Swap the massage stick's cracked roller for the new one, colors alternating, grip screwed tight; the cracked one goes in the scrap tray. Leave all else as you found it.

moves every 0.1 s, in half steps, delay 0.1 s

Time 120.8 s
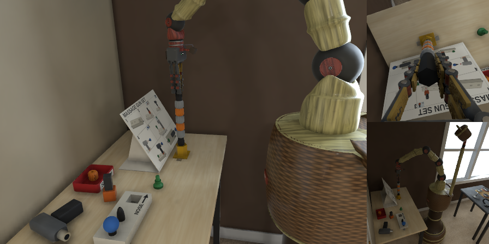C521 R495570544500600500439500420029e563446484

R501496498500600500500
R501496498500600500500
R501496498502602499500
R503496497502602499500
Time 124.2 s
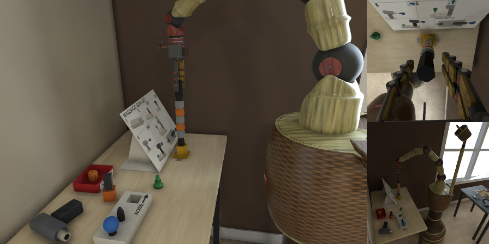C521 R495563544500600500521500598058e566444482

R523420494503500510534
R548448487504500522500
R568472484506500529500
R574480482507500533500
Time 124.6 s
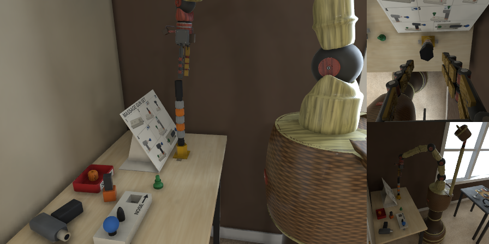C521 R502551542488599502520500598058e576437476

R570482483507500533500
R566486484506500531500
R560488486506500529500
R552488486505500526500
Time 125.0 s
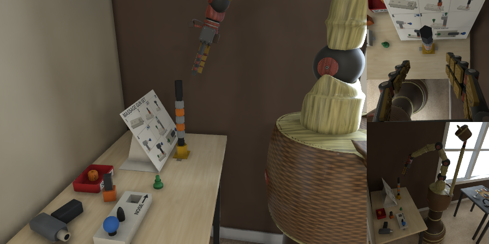C521 R519548539461592508520500598083e597429461

R542488489505500519500e535492470
R531492492504500514500e523494479
R519494495502500508500e512498491
hold
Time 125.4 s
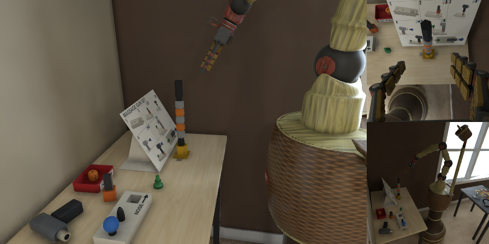C521 R526547537451587510520500598092e603428455

hold
hold
hold
hold
hold
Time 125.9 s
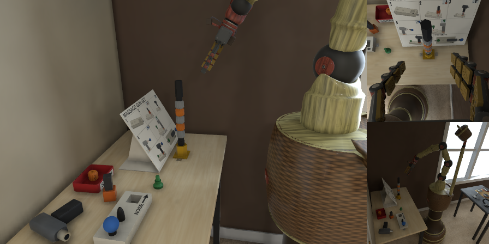C521 R526547537451587510520500598092e603428455

R503496495
hold
hold
R503498497
hold
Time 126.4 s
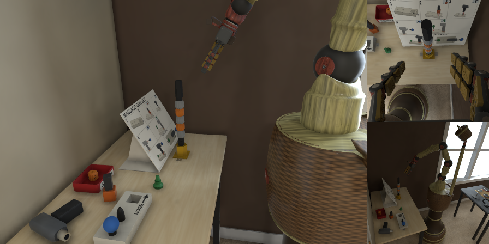C521 R526547537451587510520500598092e604428455

hold
hold
hold
hold
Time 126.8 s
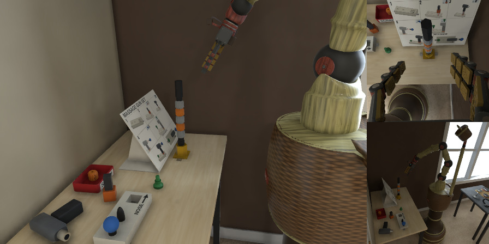C521 R526547537451587510520500598092e604428455

hold
hold
hold
hold
